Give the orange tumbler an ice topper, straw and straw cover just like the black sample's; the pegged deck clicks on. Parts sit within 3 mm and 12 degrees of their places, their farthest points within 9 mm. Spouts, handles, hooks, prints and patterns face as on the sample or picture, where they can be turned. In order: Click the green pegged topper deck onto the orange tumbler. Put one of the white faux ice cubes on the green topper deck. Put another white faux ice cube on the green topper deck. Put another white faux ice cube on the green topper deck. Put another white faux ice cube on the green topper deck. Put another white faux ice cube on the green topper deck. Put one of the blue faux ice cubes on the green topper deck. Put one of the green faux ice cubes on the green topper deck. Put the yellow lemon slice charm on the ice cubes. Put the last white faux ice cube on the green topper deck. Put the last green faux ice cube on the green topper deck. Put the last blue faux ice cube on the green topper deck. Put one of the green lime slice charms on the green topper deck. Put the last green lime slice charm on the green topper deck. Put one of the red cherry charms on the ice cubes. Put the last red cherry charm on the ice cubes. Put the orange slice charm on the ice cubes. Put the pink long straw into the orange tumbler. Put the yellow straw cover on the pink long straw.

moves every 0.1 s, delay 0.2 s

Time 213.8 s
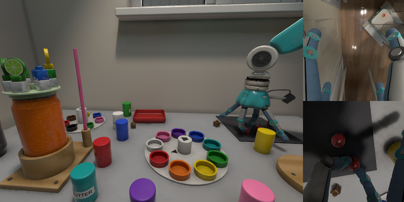C517 R578558349499600500411499454012t500487622i594500611m500513622r410500614e617457309 L398479237500600499574500567126t500573623i573500623m500427623r427500623e379456175 E458516

R501494499t500518489i494500504r501500501
R500489499t500519488i495500503m500474482
R500479499500501500500
R501469498t500519487i496500502m500473481
R502459495500503500500i495500503e511492476
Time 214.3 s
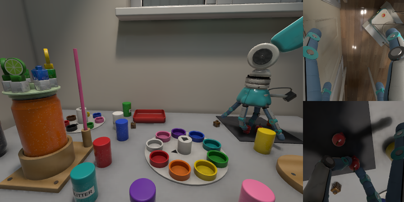C517 R578555349499600500411499454011t500488622i584500618m500512622r415500618e617456308 L398479237500600499574500567126t500573623i573500623m500427623r427500623e379456175 E458516

R502452492500504500500
R503449490500505500500
R503448488500506500500
R503447488500507500500
R503446488499506500500
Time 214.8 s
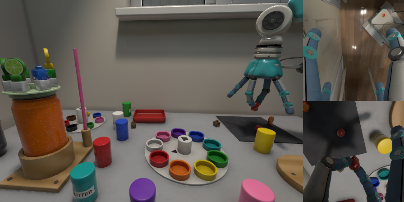C517 R579533346499600501409499460011t500488622i579500620m500512622r415500617e622451295 L398479237500600499574500567126t500573623i573500623m500427623r427500623e379456175 E458516

R503446488499506500500
R502447489500507500500e504500486
R497453489500507500500e502501493
R491458488500506500500e499499500
R479470488499506500500
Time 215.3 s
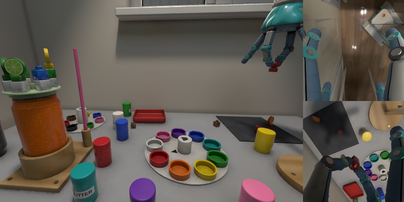C517 R580504340499600501404500471011t500488622i579500621m500512622r415500617e625448282 L398479237500600499574500567126t500573623i573500623m500427623r427500623e379456175 E458516

R467481488499506500500
R457491488500506500500
R451497488500506500500
R448499488500507500500
R447500488500507500500
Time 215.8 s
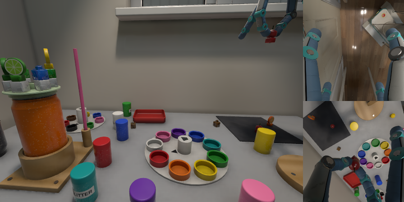C517 R566489333500600500401500483011t500488622i579500621m500512622r415500617e623448289 L398479237500600499574500567126t500573623i573500623m500427623r427500623e379456175 E458516

R447500488500507501500
R448499488500507501500
R448499488500507501500e446525558
R447499488500506501500e441517547
R447499487500506500500e440506535
